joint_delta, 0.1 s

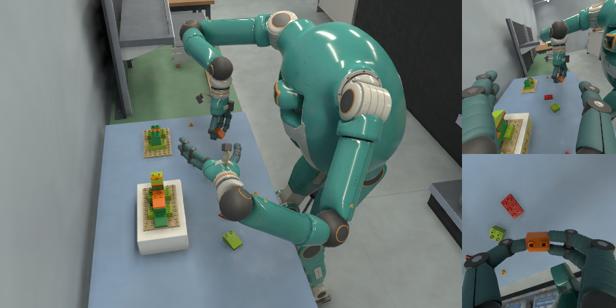R joints 89 56 -67 135 -102 89 48, 348 -91 81, 7 7 -99, -64 -76 -10, 26, tips 0 -23 129, 12 20 130, -12 20 130. L joints 41 34 16 103 -62 91 -156, 445 163 244, -5 -100 -7, -97 6 -24, 126, tips 0 75 145, 12 -74 147, -12 -74 147. Torso joints 426. Base. Camera 666 992 907, -25 -74 -63, -95 32 0

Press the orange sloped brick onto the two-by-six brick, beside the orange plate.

R483579498505469439230485t500518490i500486493m500485493 L499499499499499500499500 B500500500
